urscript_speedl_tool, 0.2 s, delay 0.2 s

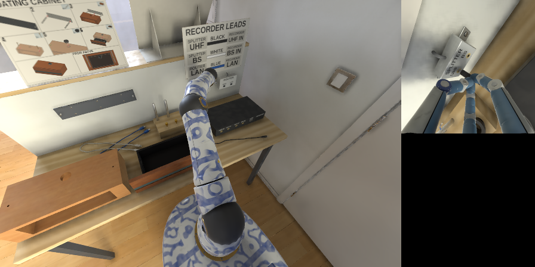R -10 583 869, -22 79 58, 38 61 -69, 2, tips 0 3 141, 7 8 148, -7 10 147. Base. Camera 1523, 0 75 66, 100 0 0

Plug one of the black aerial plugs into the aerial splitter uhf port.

speedl(in_tool([-0.009, 0.000, 0.001, -0.02, 0.49, -0.39]), a=5)
rq_move(179)
set_thumb([0.000, 0.000, 0.000])
set_index([0.000, 0.000, 0.000])
set_middle([0.000, 0.000, 0.000])
set_base([0.000, 0.000, 0.00])
